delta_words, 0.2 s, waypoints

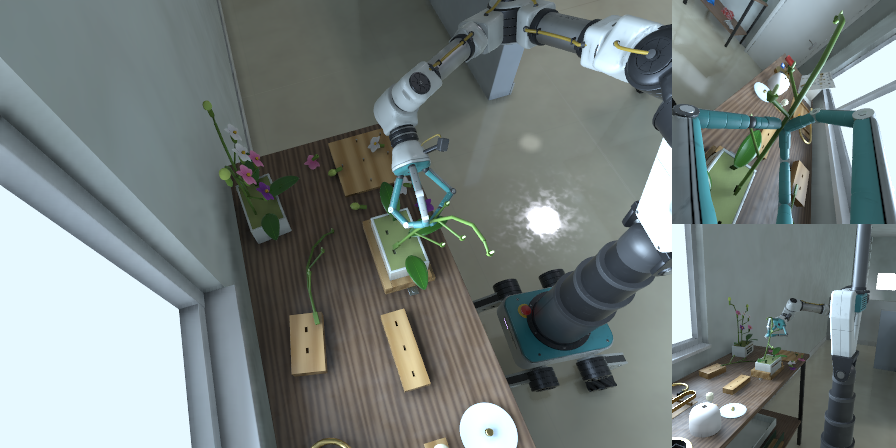R 110 827 399, 19 32 -93, -90 -32 -30, 3, tips 0 -10 167, 4 5 167, -6 5 165. Base. Camera 1079, -9 88 47, 99 10 0

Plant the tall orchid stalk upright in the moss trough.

R left 2 down 4 near 2 tipaway 0 close 3t500507496i495495497m504496498 B500499500
